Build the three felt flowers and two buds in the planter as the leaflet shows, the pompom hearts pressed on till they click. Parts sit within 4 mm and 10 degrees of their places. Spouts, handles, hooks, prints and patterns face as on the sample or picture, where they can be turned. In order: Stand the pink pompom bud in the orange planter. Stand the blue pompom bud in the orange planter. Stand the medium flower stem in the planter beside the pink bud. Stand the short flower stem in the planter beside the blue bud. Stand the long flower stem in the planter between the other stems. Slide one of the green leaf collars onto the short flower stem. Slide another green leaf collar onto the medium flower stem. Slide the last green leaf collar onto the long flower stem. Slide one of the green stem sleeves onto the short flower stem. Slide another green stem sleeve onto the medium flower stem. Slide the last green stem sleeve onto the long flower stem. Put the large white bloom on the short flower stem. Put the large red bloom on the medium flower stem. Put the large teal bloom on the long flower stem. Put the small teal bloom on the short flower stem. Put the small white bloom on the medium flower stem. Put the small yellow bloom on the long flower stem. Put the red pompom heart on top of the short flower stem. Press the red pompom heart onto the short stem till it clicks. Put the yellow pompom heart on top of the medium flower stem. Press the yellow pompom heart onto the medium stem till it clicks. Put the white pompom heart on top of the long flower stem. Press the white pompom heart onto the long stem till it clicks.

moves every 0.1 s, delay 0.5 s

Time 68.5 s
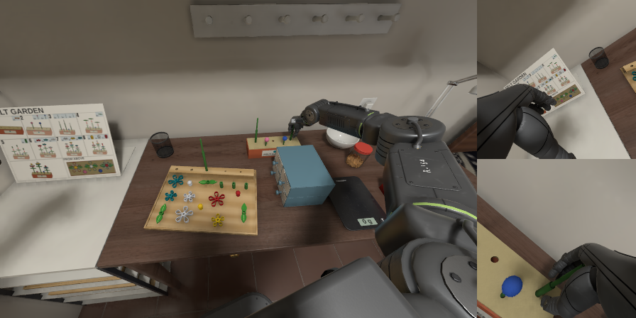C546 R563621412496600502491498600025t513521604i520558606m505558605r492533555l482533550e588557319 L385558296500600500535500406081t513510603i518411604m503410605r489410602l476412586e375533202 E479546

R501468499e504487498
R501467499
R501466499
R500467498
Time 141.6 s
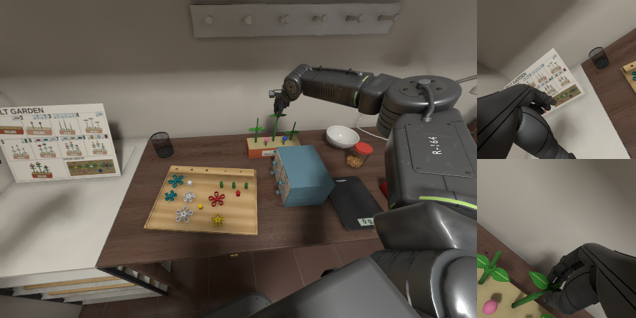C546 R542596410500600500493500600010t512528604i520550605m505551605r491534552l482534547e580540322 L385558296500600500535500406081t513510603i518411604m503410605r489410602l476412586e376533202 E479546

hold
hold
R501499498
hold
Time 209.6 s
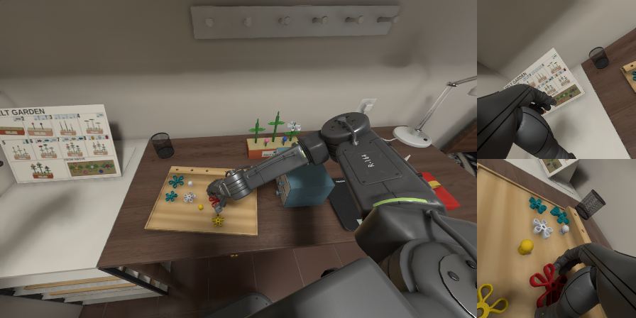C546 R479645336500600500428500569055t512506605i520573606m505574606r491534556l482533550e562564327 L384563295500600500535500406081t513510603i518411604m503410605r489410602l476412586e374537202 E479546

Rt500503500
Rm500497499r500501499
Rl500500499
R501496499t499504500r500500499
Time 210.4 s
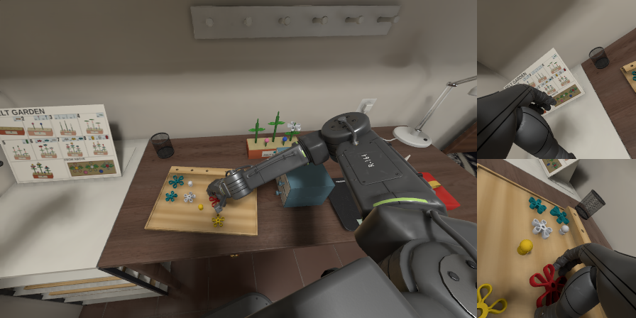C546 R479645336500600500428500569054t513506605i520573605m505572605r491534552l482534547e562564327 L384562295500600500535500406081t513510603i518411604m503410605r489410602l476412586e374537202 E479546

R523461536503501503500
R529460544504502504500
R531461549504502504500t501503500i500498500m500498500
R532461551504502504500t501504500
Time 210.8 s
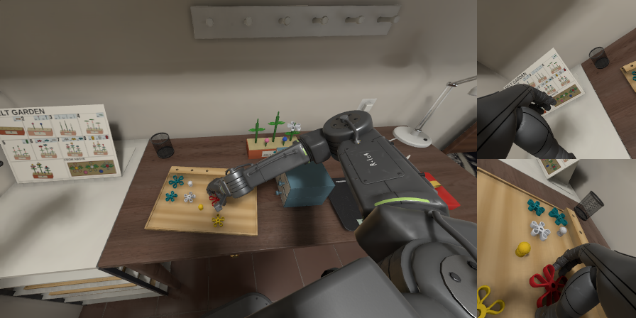C546 R480641337500600500428500569053t512507605i520573605m505572605r491534551l482534546e564560327 L384563295500600500535500406081t513510603i518411604m503410605r489410602l476412586e374537202 E479546

R532463552504502504500
R533463552504502504500t500504500
R533464552504502504500m500497500e519487489
R533464552504502503500e516493491
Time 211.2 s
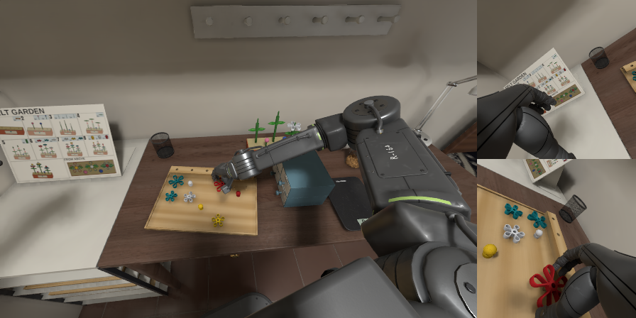C546 R487629349497600503429495570053t512507605i520572605m505572605r491534551l482534546e574551324 L384562295500600500535500406081t513510603i518411604m503410605r489410602l476412586e374537202 E479546

R533465552504501503500e513498493
R533465553504501503500e508496495
R533466553504501504500
R533466552505502504500
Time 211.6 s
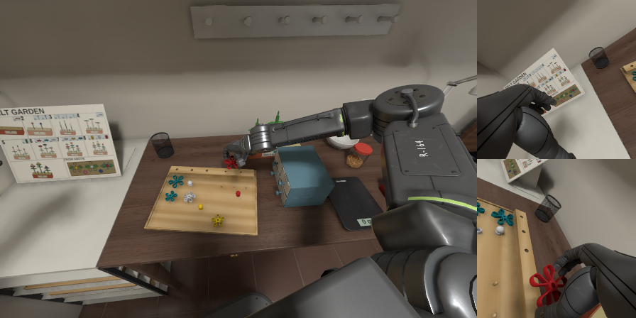C546 R496617366493599507430489571052t513507605i520572605m505572605r491534551l482534546e581545320 L384562295500600500535500406081t513510603i518411604m503410605r489410602l476412586e374537202 E479546

R532468551505502504500
R530473547505502504500
R526479542i499498500
R521487532503501502500
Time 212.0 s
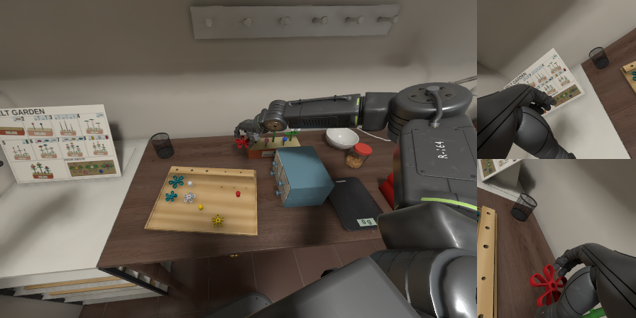C546 R508605385489599512432484572052t513507605i520572605m505571605r491534551l482534546e585544318 L384563295500600500535500406081t513510603i518411604m503410605r489410602l476412586e374537202 E479546

R514496522t499504500
R509501512i500499500
hold
hold
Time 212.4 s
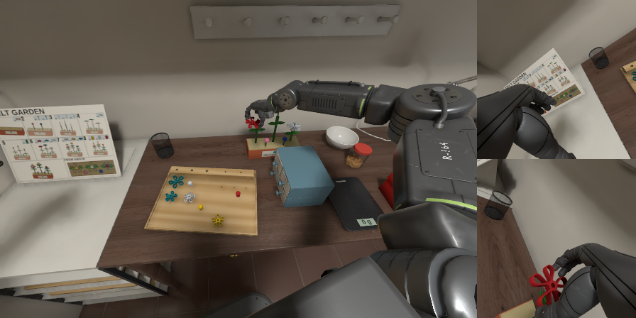C546 R517597399485598516434478572051t513508605i520572605m505571605r491534551l482534546e584546319 L384562295500600500535500406081t513510603i518411604m503410605r489410602l476412586e374537202 E479546

hold
R500500499
hold
hold
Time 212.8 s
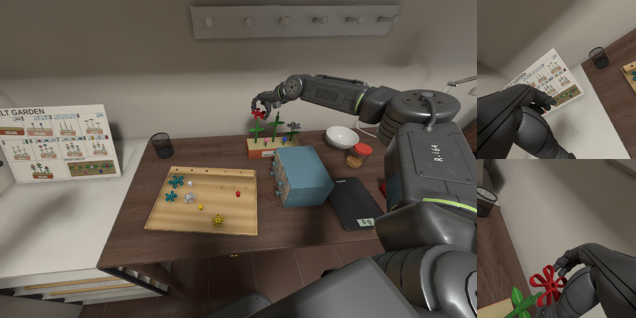C546 R521595407484597518435476572051t512508605i520571605m505571605r491534551l482534546e582548320 L384562295500600500535500406081t513510603i518411604m503410605r489410602l476412586e374537202 E479546

hold
R499503497500501500500
R498507495i500498500
R498509495t500503500
R499509496500501500500
R499507498
R500505499
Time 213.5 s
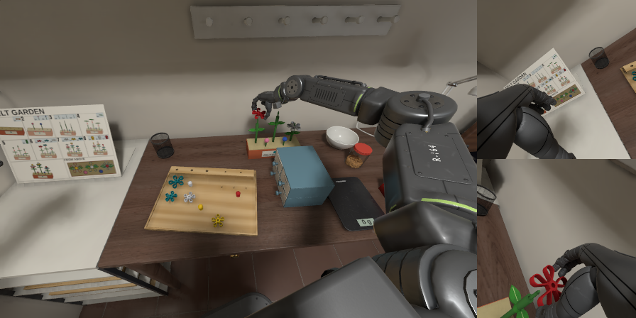C546 R521595407484597518435476572050t512508605i520571605m505571605r491534551l482534546e582549320 L384562295500600500535500406081t513510603i518411604m503410605r489410602l476412586e374537202 E479546

R500504499t501504500
R501503498
hold
R502501497m500497500
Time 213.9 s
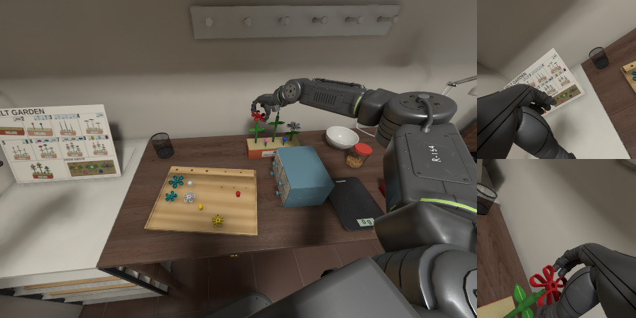C546 R521598406484597518436476573050t512508605i520570606m505571605r491534551l482534546e583549320 L384562295500600500535500406081t513510603i518411604m503410605r489410602l476412586e374537202 E479546

R501501498
hold
R500501500
R499500501
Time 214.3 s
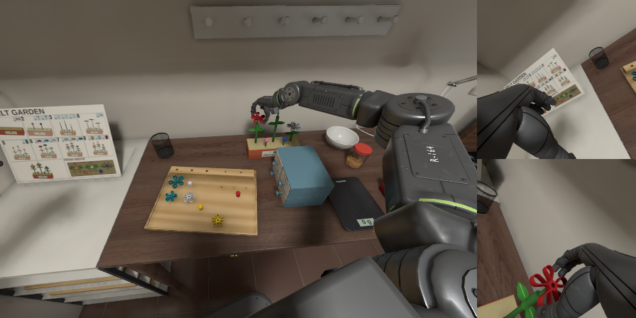C546 R521600406484597518436476573050t513508605i520570606m505571605r491534551l482534546e583550320 L384562295500600500535500406081t513510603i518411604m503410605r489410602l476412586e374537202 E479546

R499500501498500498500
R498500501496500496500
R498501502491500493500
R498501502488500491500e473494512
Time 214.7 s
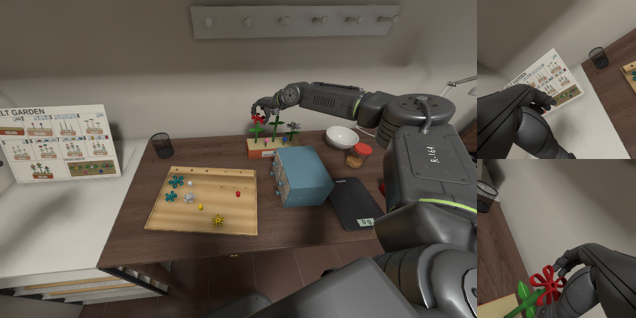C546 R521600406484597518436476573049t513508605i520570606m505570605r491534551l482534546e583550320 L384562295500600500535500406081t513510603i518411604m503410605r489410602l476412586e374537202 E479546

R498500501490500492500
R499499500494500495500
hold
hold
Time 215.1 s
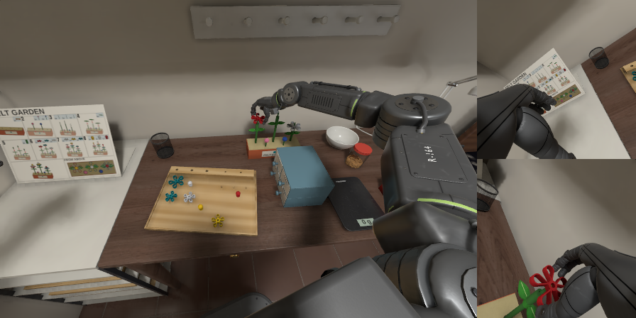C546 R520601406487598516436479574049t513508605i520570606m505570605r491534551l482534546e580550321 L384562295500600500535500406081t513510603i518411604m503410605r489410602l476412586e374537202 E479546

Rt499504500i500498500
hold
R500500499499500499500
R500501498498500498500
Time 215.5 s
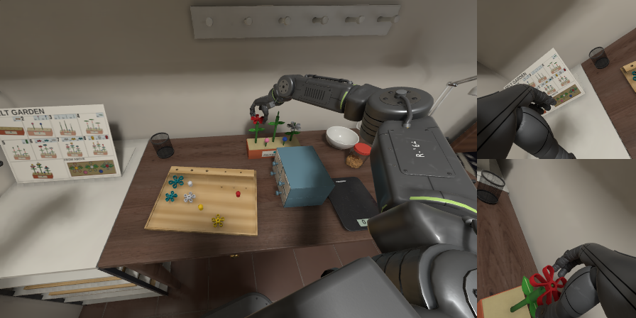C546 R520601407494600505434492575049t513509605i520570606m505570605r491534551l482534546e575548323 L384562295500600500535500406081t513510603i518411604m503410605r489410602l476412586e374537202 E479546

R500502498497500496500
R500502498496500496500
R500504499497500496500
R500506499
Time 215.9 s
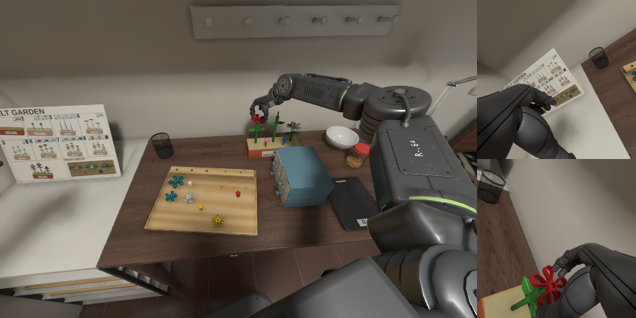C546 R520601407495600505435493575049t512509605i520570606m505570605r491534551l482534546e574548324 L384562295500600500535500406081t513510603i518411604m503410605r489410602l476412586e374537202 E479546

R500508499
R500508499
hold
R501503499
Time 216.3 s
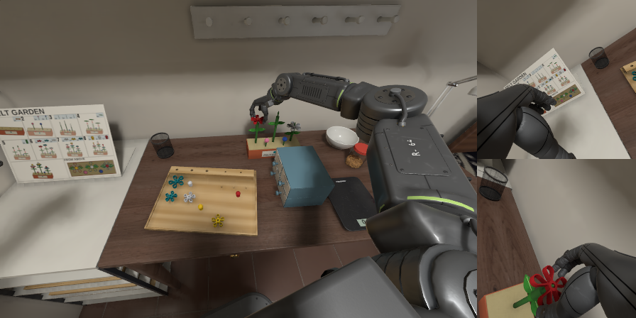C546 R520602407499600501434498575048t512509605i520569606m505570605r491534551l482534546e572548325 L384562295500600500535500406081t513510603i518411604m503410605r489410602l476412586e374537202 E479546

hold
hold
hold
Rt501503500
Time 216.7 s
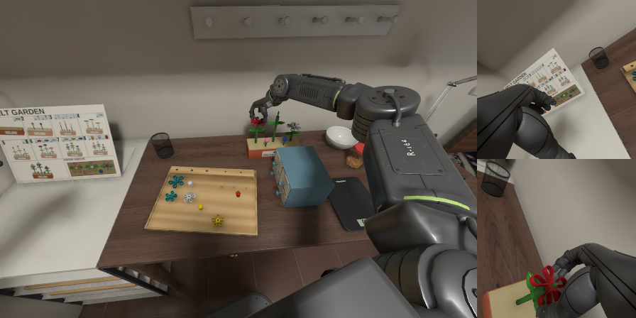C546 R520605407500600500434500575048t512509605i520569606m505570605r491534551l482534546e571549325 L384562295500600500535500406081t513510603i518411604m503410605r489410602l476412586e374537202 E479546

Rt500501500i500499500m500499500
Rt500499500i500501500m500501500
Rt500498500i500502500m500502500
Rt500498500i500503500m500503500
Rt500497500i500503500m500503500
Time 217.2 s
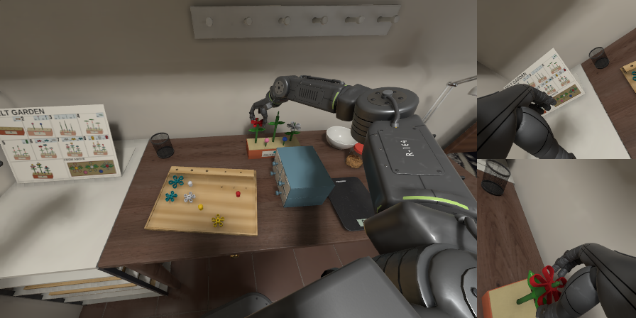C546 R520605407500600500434500575048t512509605i520569606m505570605r491534551l482534546e571549325 L384562295500600500535500406081t513510603i518411604m503410605r489410602l476412586e374537202 E479546

Rt500494500i500506500m500506500r500500501l500500501
Rt500495500r500500502
Rr500499502
Rr500499502l500500501
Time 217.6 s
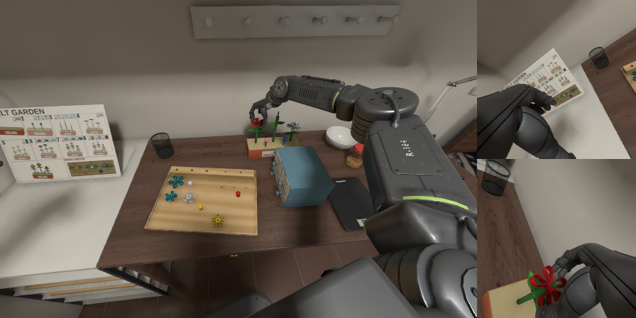C546 R520605407500600500434500575051t512507605i520571606m505571605r491534551l482534546e571549325 L384562295500600500535500406081t513510603i518411604m503410605r489410602l476412586e374537202 E479546

Rr500500502l500500501
Rr500500502l500500501
Rl500500501
Rr500500501
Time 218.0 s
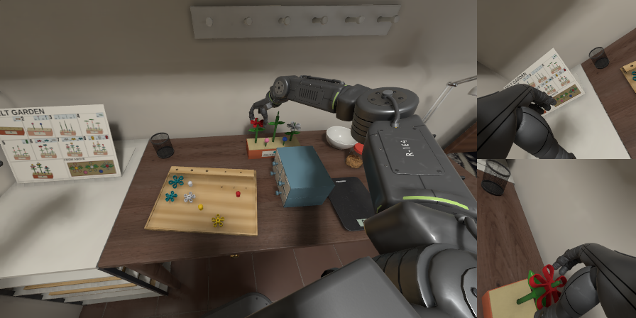C546 R520605407500600500434500575063t512502605i520577606m505577605r492534553l482534547e571549325 L384562295500600500535500406081t513510603i518411604m503410605r489410602l476412586e374537202 E479546

hold
Rl501500501
hold
R500494499
R500485498l500499501
R498476497
R493471494500499500500
R481477488500497500500e496487500
R465490479500494500500e492488501
R451505471500491500500e488493503
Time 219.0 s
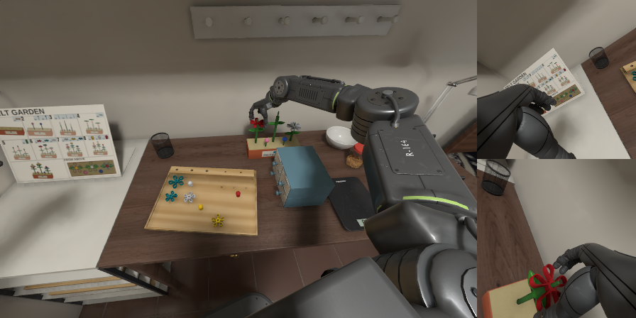C546 R520605407500600500434500575063t512502605i520577606m505578605r492534555l482534549e571549325 L384562295500600500535500406081t513510603i518411604m503410605r489410602l476412586e374537202 E479546

R444515466500490500500e484497505
R441522465499490500500e479501506
R441524464499491500500e475503507
R440526464500491500500e471504507
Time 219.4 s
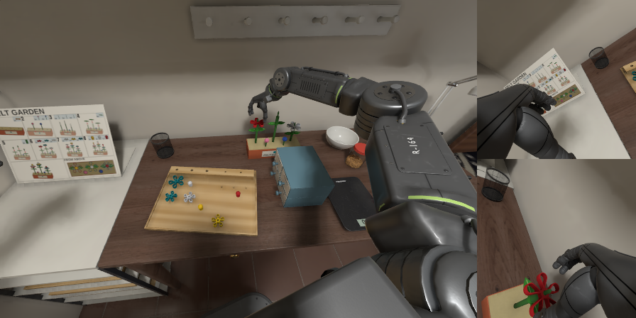C546 R517597405500600500433500574063t512502605i520577606m505578605r492533555l482533550e571544324 L384562295500600500535500406081t513510603i518411604m503410605r489410602l476412586e374537202 E479546

R440527464500491500500e468504506
R441527464500491501500
R442527465500491501500
R442527465500491501500
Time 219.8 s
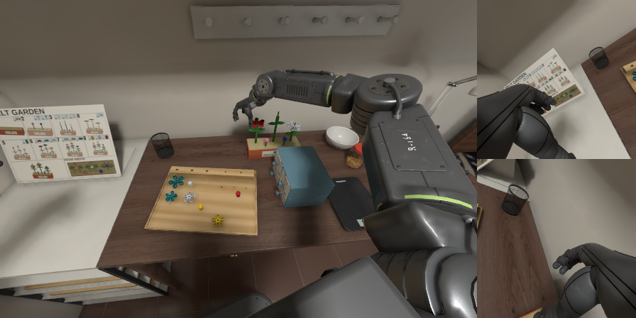C546 R497603393500600500425500566063t512502605i520577606m505578605r492533555l482533550e565543326 L384562295500600500535500406081t513510603i518411604m503410605r489410602l476412586e374537202 E479546

R442528465500491500500e455513503
R441528465500492500500e453513500
R442529465500492500500e451516498
R443529465500491501500e452521496
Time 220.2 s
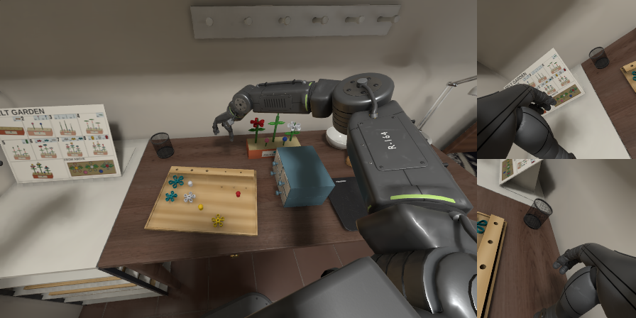C546 R480610384501600500419500559063t512502605i520577606m505578605r492533555l482533550e555545328 L384562295500600500535500406081t513510603i518411604m503410605r489410602l476412586e374537202 E479546

R444530466500489501500e451527493
R449529469500490501500
R456528473500493501500
R467524479501496501500
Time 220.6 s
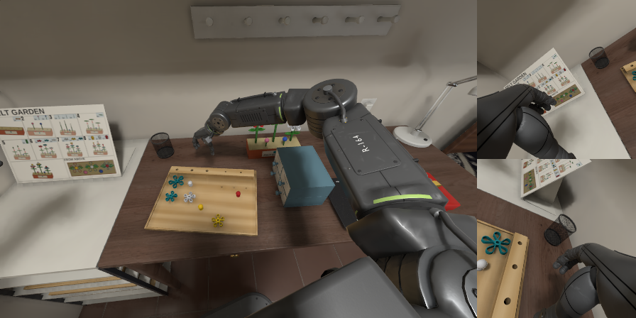C546 R461620373501600500414501551063t512502605i520577606m505578605r492533555l482533550e540549329 L384562295500600500535500406081t513510603i518411604m503410605r489410602l476412586e374537202 E479546

R479520486
R489514492501499500500
hold
R499503498
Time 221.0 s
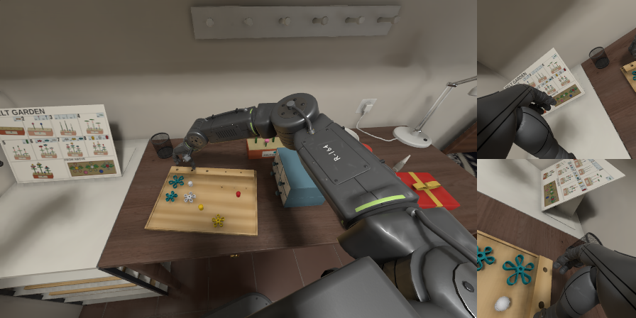C546 R441631362501600500409501541063t512502605i520577606m505578605r492533555l482533550e526557326 L384563295500600500535500406081t513510603i518411604m503410605r489410602l476412586e374537202 E479546

hold
hold
hold
hold
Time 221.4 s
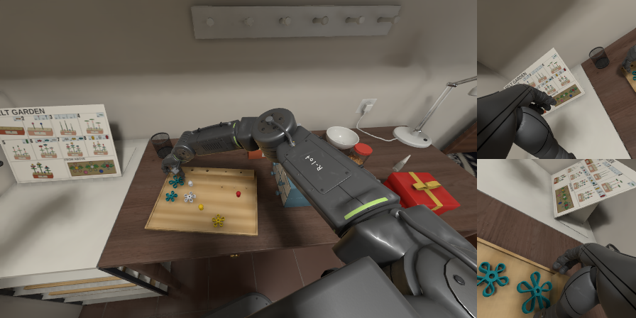C546 R435636358500600500408500539063t512502605i520577606m505578605r492533555l482533550e520562324 L384563295500600500535500406081t513510603i518411604m503410605r489410602l476412586e374537202 E479546

hold
hold
R502499499
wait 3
R502507499
R503514499
R503519499
R502519499
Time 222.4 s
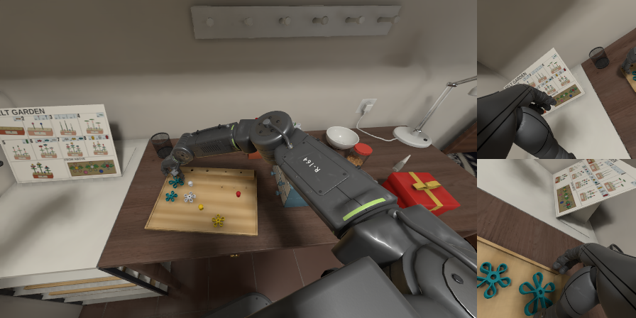C546 R435637358500600500408500539063t512502605i520577606m505578605r492533555l482533550e520562324 L384563295500600500535500406081t513510603i518411604m503410605r489410602l476412586e374537202 E479546

R502516499
R502512499
hold
hold
R501500499
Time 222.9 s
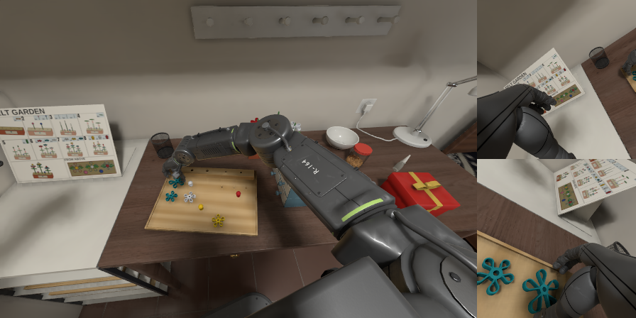C546 R435642358500600500408500539063t512502605i520577606m505578605r492533555l482533550e519566323 L384563295500600500535500406081t513510603i518411604m503410605r489410602l476412586e374537202 E479546

hold
hold
hold
Rt500503500i500496500m500495500
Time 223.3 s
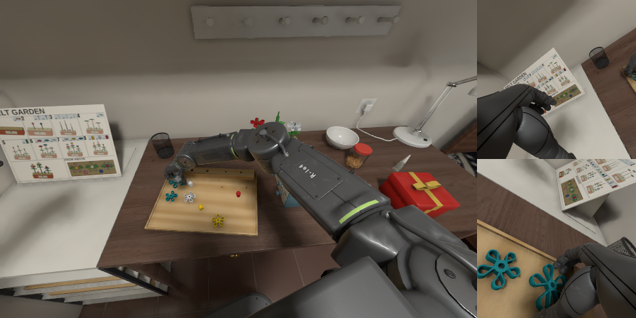C546 R436645358500600500408500539063t512502605i520577606m505578605r492533555l482533550e519568323 L384563295500600500535500406081t513510603i518411604m503410605r489410602l476412586e374537202 E479546

Rt500508500
Ri500496500m500495500
Rt500502500i500496500m500495500
Rt500499500i500499500m500498500
Rt500502500i500499500r500501498l500500498
Rt501504500r500500498l501500498
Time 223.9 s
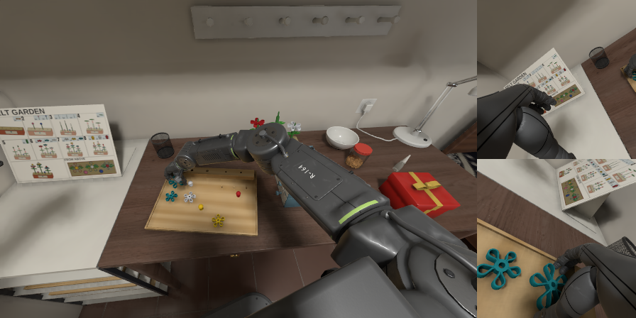C546 R436645358500600500408500539057t512504605i520574606m505574605r492533555l482533550e519569323 L384563295500600500535500406081t513510603i518411604m503410605r489410602l476412586e374537202 E479546

Ri500499500r500500497
Ri500498500m500498500r500500498l501501498
Rt500503500
Rr500501498
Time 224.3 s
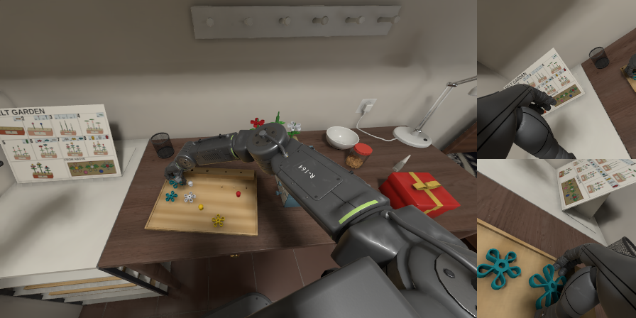C546 R436645358500600500408500539055t513505605i520573606m505573606r492534554l482533548e519569323 L384563295500600500535500406081t513510603i518411604m503410605r489410602l476412586e374537202 E479546

Rm500498499l500500499
R501498499t499504500i500498500
R501491499
R502482499500500501500e503487504
R506468501500501501500
R512457504500503502500e519471511
R523449509501504502500e531466513
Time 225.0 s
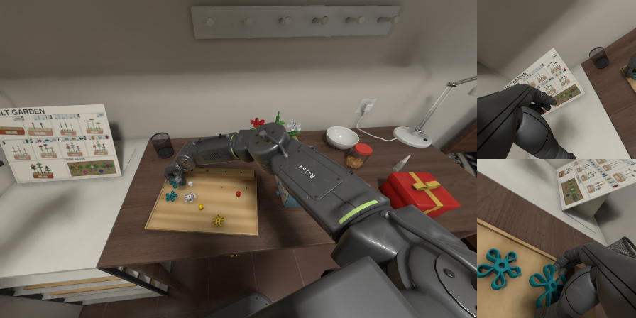C546 R436645358501600500408500539054t512506605i520572605m505572605r492535551l482534546e519569323 L384563295500600500535500406081t513510603i518411604m503410605r489410602l476412586e374537202 E479546

R535447514501505503500
R547451520502507504500t501503500m500498500
R555458524502508504500
R561465527502508504500i499498500
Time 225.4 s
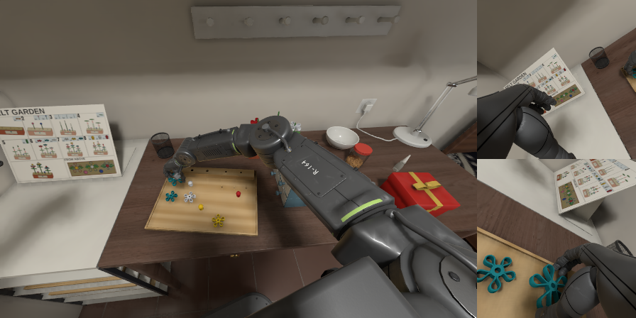C546 R437637359500600501408499540053t512506605i520572605m505572605r492535551l482534546e522562325 L384563295500600500535500406081t513510603i518411604m503410605r489410602l476412586e374537202 E479546

R563469528501507503500t500504500m500497500e556483501
R565472529501507503500e554486498
R565473528501507503500i500498500e554488494
R564474528502507503500e552493492
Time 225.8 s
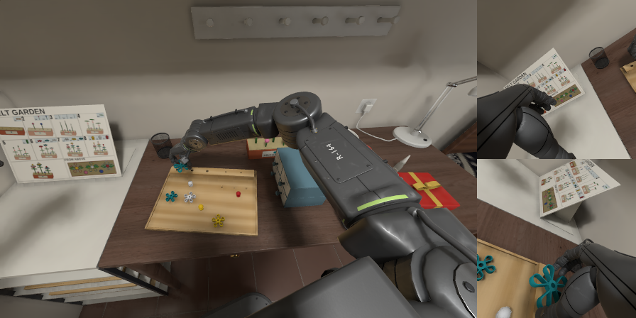C546 R449622365496600503411495546053t512507605i520572605m505572605r492535551l482534546e537551329 L384563295500600500535500406081t513510603i518411604m503410605r489410602l476412586e374537202 E479546

R564474528502506503500e549496490
R564475529502506503500i500498500e546498488
R565475529502506503500
R565475529502507503500
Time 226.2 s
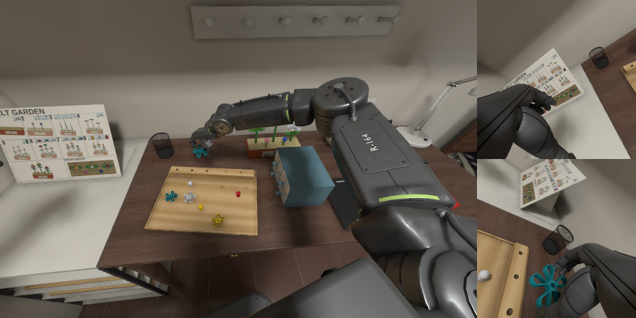C546 R469612374492600505416491553052t513507605i519571605m505571605r492535551l482534546e555545328 L384563295500600500535500406081t513510603i518411604m503410605r489410602l476412586e374537202 E479546

R564475529502507502500
R564475529502507502500
R564475529502507502500e527504487
R564476529503506503500t500504500e524503487
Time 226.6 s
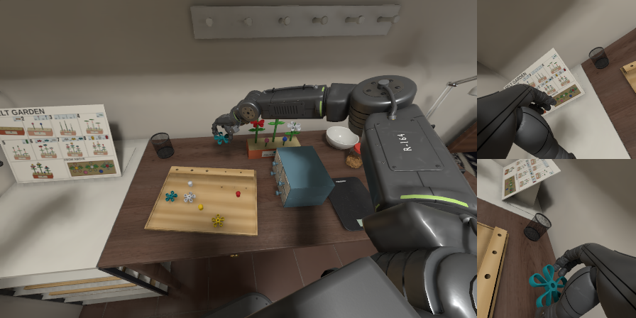C546 R489604384489599508420486558052t512507605i520571605m505571605r492535551l482534546e571544325 L384562295500600500535500406081t513510603i518411604m503410605r489410602l476412586e374537202 E479546

R564476529503507503500
R564478528503508503500
R561480527503509503500i500498500
R555485524503507503500
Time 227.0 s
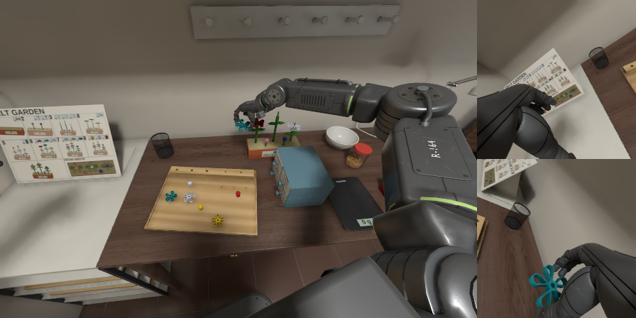C546 R509596393487599511425483564051t512507605i520571605m505571605r492535551l482534546e582546320 L384562295500600500535500406081t513510603i518411604m503410605r489410602l476412586e374537202 E479546

R547489520
R533497514
R521502509501502500500
R511504504
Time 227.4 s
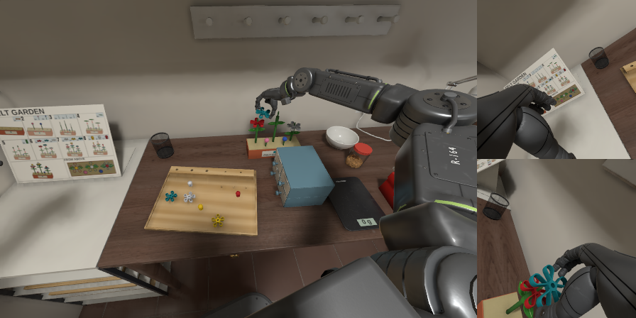C546 R529589403485598515431478569051t512507605i520571605m505571605r492535551l482534546e589547316 L384562295500600500535500406081t513510603i518411604m503410605r489410602l476412586e374537202 E479546

Rm500498500
hold
R500499499
Rt499504500
